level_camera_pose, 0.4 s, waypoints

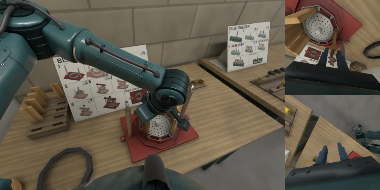R 526 207 302, 0 100 0, -39 0 -92, 33. L 11 349 258, -25 92 32, -79 0 -62, 27. Base. Head 5 43. Camera 491, 0 68 73, 100 0 0
R631552326500600500461500408033 L503587315475592532421500438027 B500500500 E500500

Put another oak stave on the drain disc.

L498558315474591531425500434027
